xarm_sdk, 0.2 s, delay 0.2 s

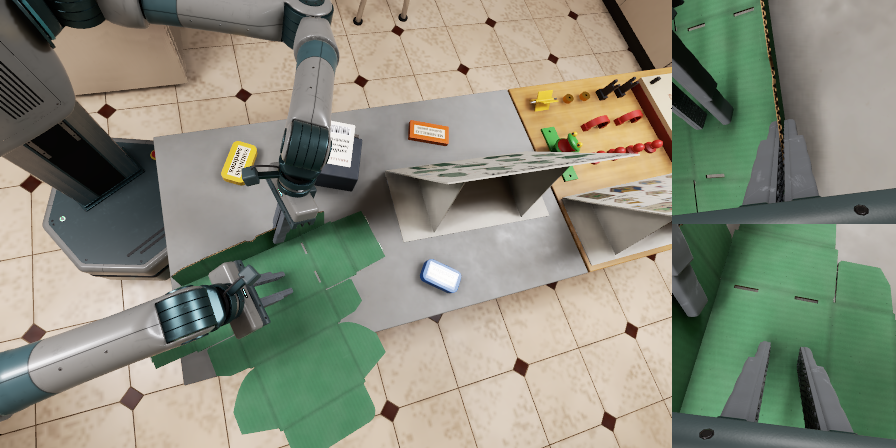R 704 171 19, 17 56 -81, 96 -28 1, 29. L 621 236 42, 12 -37 -92, -92 31 -24, 3. Base. Camera 775 119 769, -11 30 -95, 70 70 14
right.set_servo_cartesian([703.8, 170.6, 19.4, 179.4, -35.5, 74.0])
right.set_gripper_position(193)
left.set_servo_cartesian([621.1, 235.5, 42.1, -165.3, -17.7, -113.2])
left.set_gripper_position(17)
base.move(0.0, 0.0, 0.0)

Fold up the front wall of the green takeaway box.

right.set_servo_cartesian([706.8, 108.0, 61.9, 192.7, -38.2, 62.3])
right.set_gripper_position(219)
left.set_servo_cartesian([617.6, 228.9, 46.4, -165.1, -19.6, -112.7])
left.set_gripper_position(1)
